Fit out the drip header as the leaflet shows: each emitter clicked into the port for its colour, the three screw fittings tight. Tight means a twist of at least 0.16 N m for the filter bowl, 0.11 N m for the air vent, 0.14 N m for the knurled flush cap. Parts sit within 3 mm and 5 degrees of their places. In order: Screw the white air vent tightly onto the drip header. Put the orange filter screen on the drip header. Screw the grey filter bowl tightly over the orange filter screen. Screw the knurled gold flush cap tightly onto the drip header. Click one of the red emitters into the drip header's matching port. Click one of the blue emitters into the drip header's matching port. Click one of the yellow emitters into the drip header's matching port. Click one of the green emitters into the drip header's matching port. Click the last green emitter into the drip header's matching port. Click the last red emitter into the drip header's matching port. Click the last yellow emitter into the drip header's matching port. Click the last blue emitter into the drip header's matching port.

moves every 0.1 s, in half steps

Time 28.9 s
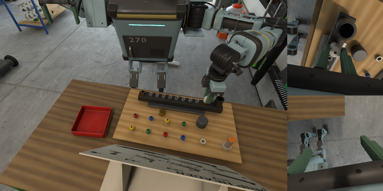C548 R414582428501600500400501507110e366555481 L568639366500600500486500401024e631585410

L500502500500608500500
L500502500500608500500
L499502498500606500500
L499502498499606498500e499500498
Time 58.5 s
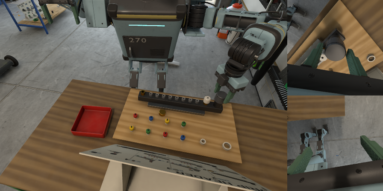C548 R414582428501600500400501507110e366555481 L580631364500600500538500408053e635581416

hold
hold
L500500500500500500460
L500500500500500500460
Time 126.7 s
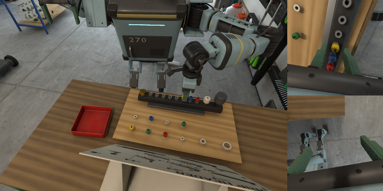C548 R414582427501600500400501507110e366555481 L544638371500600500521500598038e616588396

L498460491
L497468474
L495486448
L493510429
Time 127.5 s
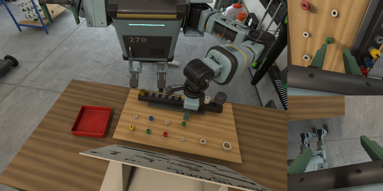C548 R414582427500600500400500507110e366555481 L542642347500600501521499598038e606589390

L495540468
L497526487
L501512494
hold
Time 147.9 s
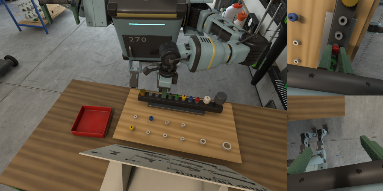C548 R414582427501600500400501507110e366555481 L523642376500600500520500598019e598590386

hold
hold
L500492500
L500476500
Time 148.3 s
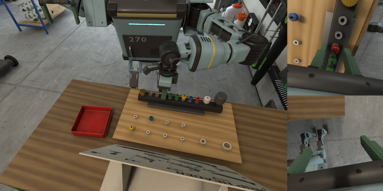C548 R414582427501600500400501507110e366555481 L523641376500600500520500598038e598589386

L495464494
L485460484
L467470467
L446488444
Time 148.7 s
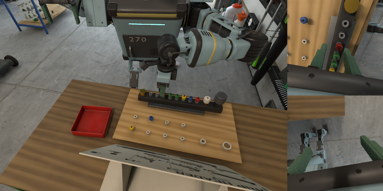C548 R414582428500600500400500507110e366555481 L519633372500600500520500598038e594586385

L432508429
L426520426
L428526424e413504487
L429530426
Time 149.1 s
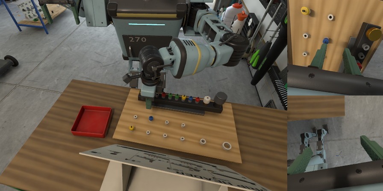C548 R414582427500600500400500507110e366555481 L504636356500600501520499598038e575587381

L430534427
L432538429
L444538442
L461534460
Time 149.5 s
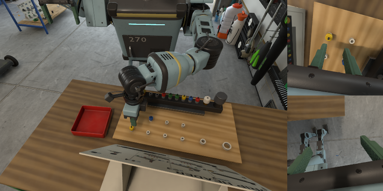C548 R414582427500600500400500507110e366554481 L489643342500600501520499598038e555590381

L479524476
L493512491497500500500
hold
hold
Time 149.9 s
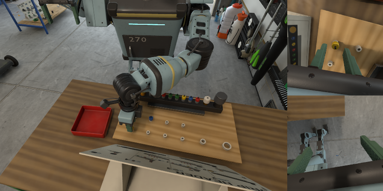C548 R414582427501600500400500507110e366555481 L487647339500600500520500598038e549592382

hold
L500514500
L503528500
L503530500
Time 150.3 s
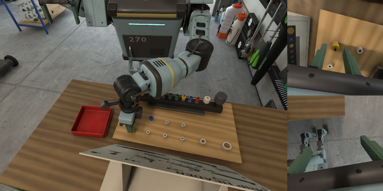C548 R414582428501600500400501507110e366555481 L487650339500600500520500598038e550594382

L500522500
L498512501
hold
hold
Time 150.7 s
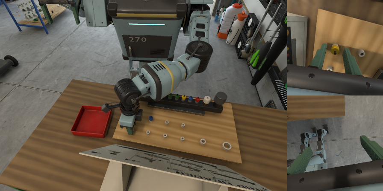C548 R414582427501600500400501507110e366555481 L487653339500600500520500598038e550595382

L502500499500500500462
hold
L500500500
hold
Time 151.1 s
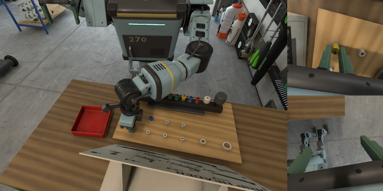C548 R414582427501600500400501507110e366555481 L487653339500600500520500598017e550595382

hold
L500490500
L501478502
L511470514
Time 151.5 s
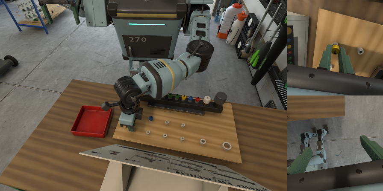C548 R414582427501600500400501507110e366555481 L487650339500600500521500598017e550594382

L522468528e544478491
L535468548e567478491
L548470564e581482493
L554472572
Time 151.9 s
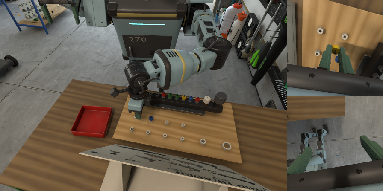C548 R414582427501600500400501507110e366555481 L496643350500600499520501598017e564590380

L555472576503500500500
L555474576
L556478575
L555482574e568488513
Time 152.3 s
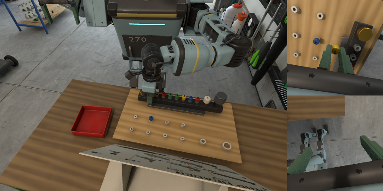C548 R414582427501600500400501507110e366555481 L508637367500600499520501598017e581588382

L550486570e558488513
L538496552
L524504534
L511504517
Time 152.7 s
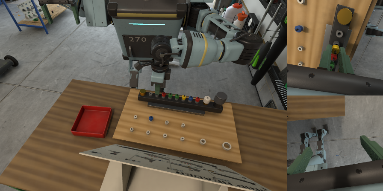C548 R414582428501600500400501507110e366555481 L515637377500600499521500598017e591587384

hold
hold
hold
L500504500
L502508499
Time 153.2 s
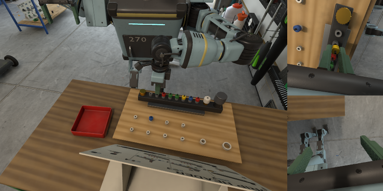C548 R414582427501600500400501507110e366555481 L515637377500600500520500598017e591587384

L502510499
L500512500
L501512502
L500510500
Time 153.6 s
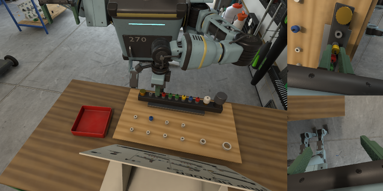C548 R414582427501600500400501507110e366555481 L515640377500600500521500598017e591589384

L500510500
L500512500
L500510500
L500508500
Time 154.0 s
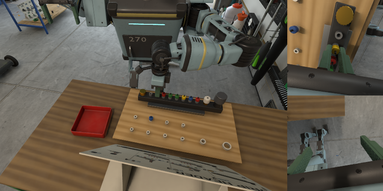C548 R414582428501600500400501507110e366555481 L515641377500600500520500598017e591590384

hold
L500500500
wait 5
L500498500
hold
hold
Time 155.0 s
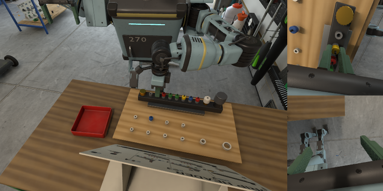C548 R414582427501600500400501507110e366555481 L515641377500600500521500598017e591590384

L500496500501500502521
hold
hold
hold
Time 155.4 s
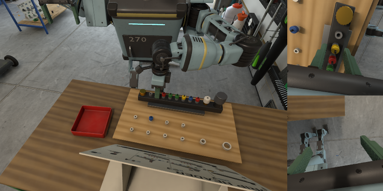C548 R414582428501600500400501507110e366555481 L515641377500600500521500598038e592590384

hold
hold
L500494500
L500480500
L498468497
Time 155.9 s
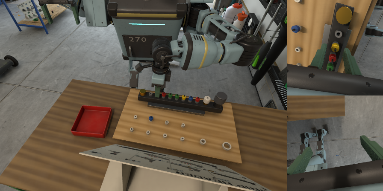C548 R414582427501600500400501507110e366555481 L515638377499600500520500598038e592589384

L497460492
L493468475
L486486450
L480510432
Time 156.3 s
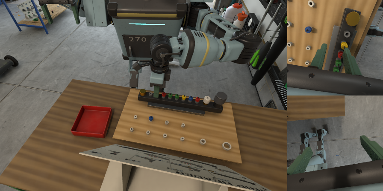C548 R414582428501600500400500507110e366555481 L513633369500600501521500598038e589586383

L475528423499500498500
L476542424e460514491
L480550432
L485548448
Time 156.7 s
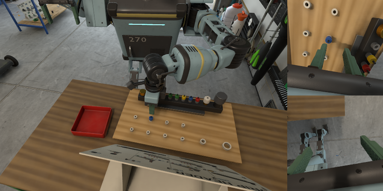C548 R414582427501600500400500507110e366555481 L508642354500600501520499598038e580590381

L491540469
L496526485
L499512496
hold
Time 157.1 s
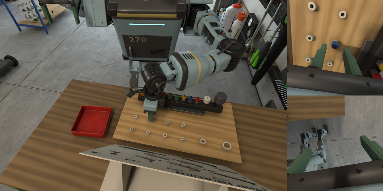C548 R414582427501600500400500507110e366555481 L508647351500600500520500598038e578593381

hold
hold
L500514500
L499528498
L499530498
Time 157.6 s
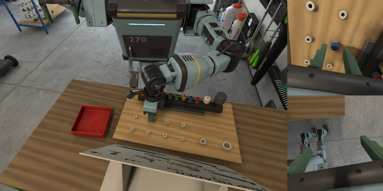C548 R414582428501600500400501507110e366555481 L507650351500600500520500598038e578594381

L500522500
L500512500
L500506500
hold
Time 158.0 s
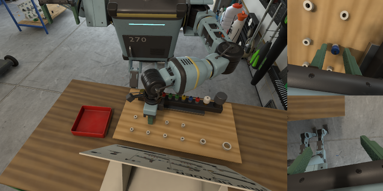C548 R414582427501600500400501507110e366555481 L507653351500600500520500598038e578596381

L500500500500500500462
hold
hold
hold
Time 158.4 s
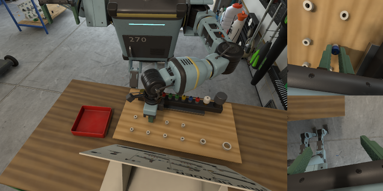C548 R414582427501600500400501507110e366555481 L507653351500600500520500598017e578596381

L500498500
L500488500
L500476503
L502466519
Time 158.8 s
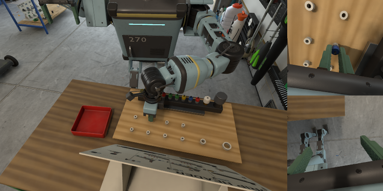C548 R414582427501600500400501507110e366555481 L507650351500600500520500598017e578595381

L502462539e517476502
L501458563e522472503
L502458580e520476502
L502460587e518482504
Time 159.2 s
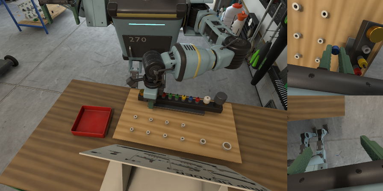C548 R414582427501600501400501507110e366555481 L508641364500600499521501598017e582590382

L501466583e515484503
L501482566e508490501
L502496544
L500500523
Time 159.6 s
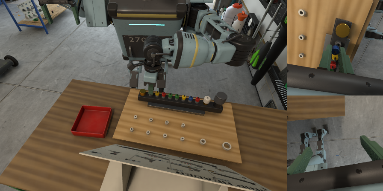C548 R414582428501600501400501507110e366555481 L508637378500600499521500598017e584588382

hold
hold
hold
L500504500
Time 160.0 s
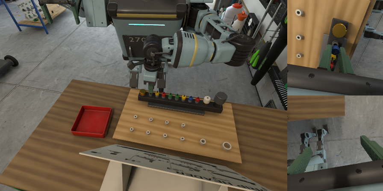C548 R414582427501600500400501507110e366555481 L508637379500600500520500598017e584588382

L500508500
L500510500
L500512500
L500512500
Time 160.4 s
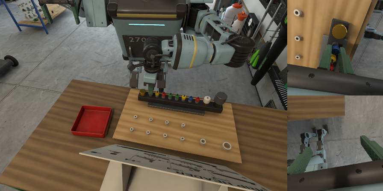C548 R414582427501600500400501507110e366555481 L508639379500600500520500598017e584589382

L500512500
L500510500
L500510500
L500510500
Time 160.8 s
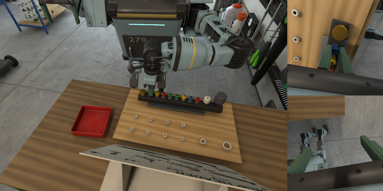C548 R414582427501600500400501507110e366555481 L508642379500600500520500598017e584590382

hold
L500506500
L500508500
L500500500
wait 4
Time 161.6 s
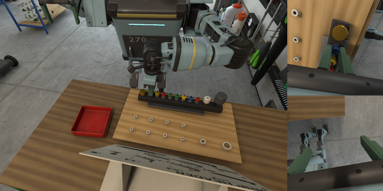C548 R414582427501600500400501507110e366555481 L508642379500600500520500598017e584590382

hold
L500498500
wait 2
L500496500501500502521
hold
L500498500
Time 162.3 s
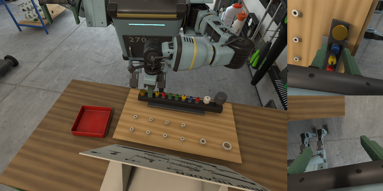C548 R414582427501600500400501507110e366555481 L508641379500600500521500598038e584590382

hold
L500494500
L500482500
L500464500
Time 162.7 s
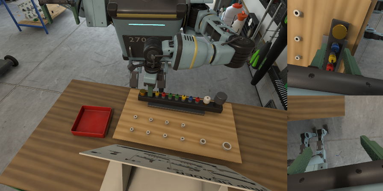C548 R414582427501600500400501507110e366555481 L508638379500600501521500598038e584589382

L503446500
L510430503
L525422506
L536424510500498500532
